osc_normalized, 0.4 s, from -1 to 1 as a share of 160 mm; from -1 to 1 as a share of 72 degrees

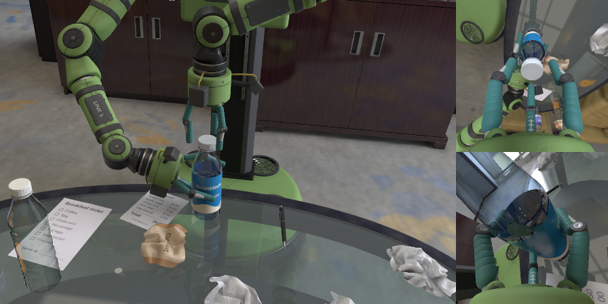R 443 5 72, 1 97 -26, 100 -1 0, 85. L 455 -14 202, 0 0 -100, 70 72 0, 62. Camera 1234 90 666, -84 -6 -54, -11 99 5

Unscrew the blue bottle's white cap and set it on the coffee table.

[0.000, 0.000, 0.000, 0.000, 0.000, 0.000, -0.55, 0.007, 0.002, -0.004, 0.000, 0.000, 0.000, 0.39]
